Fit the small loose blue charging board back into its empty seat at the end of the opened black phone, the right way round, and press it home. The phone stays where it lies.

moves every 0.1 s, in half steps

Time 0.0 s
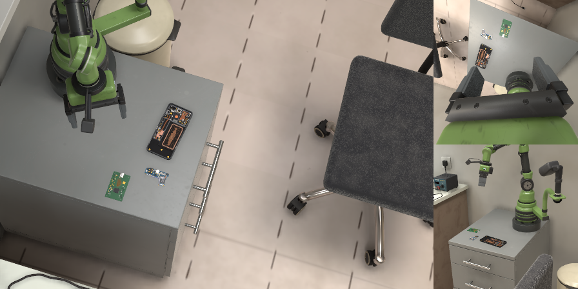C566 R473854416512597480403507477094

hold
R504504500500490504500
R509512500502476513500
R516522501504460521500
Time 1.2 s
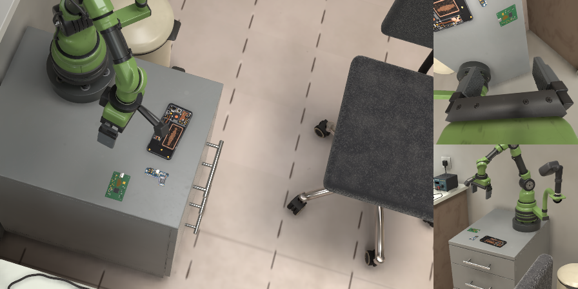C566 R482868417481598489465483408094

R520538508515428530500
R520538508517428529500
R518538509519428529500
R515536508519428529500
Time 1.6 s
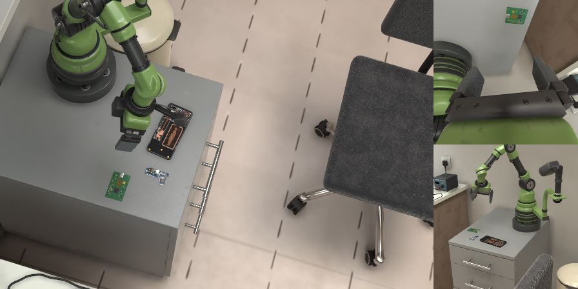C566 R486875419468594488511491401094

R513536507522428529500
R511536508522428529500
R511536508522428529500
R508534507523428529500
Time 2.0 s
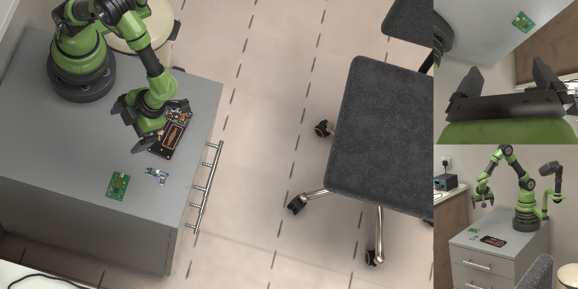C566 R488882420458589483553509416094

R507532505524430530500
R507532505524430530500
R506532504524430530500
R505530502527430531500
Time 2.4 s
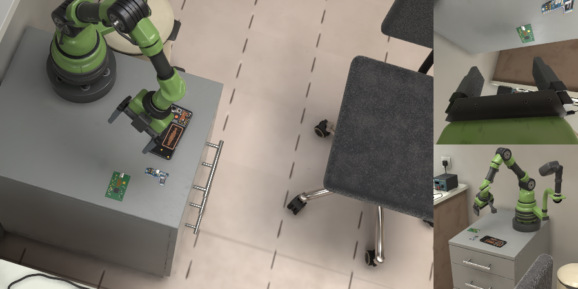C566 R489887421450583476579533448094

R505530502527432531460
R504528500527432531460
R504528498528432533466
R505528497528432533500
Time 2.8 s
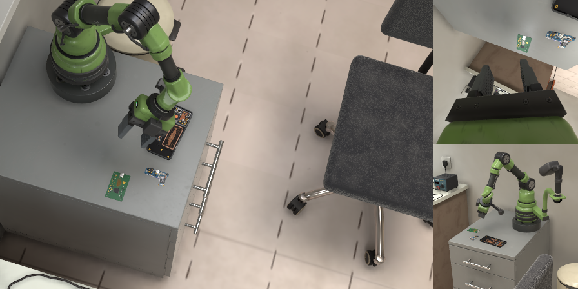C566 R490892420446577468583555491052

R504528496528432533500
R506526495529432535500
R505524493529434535500
R507524492529434535500
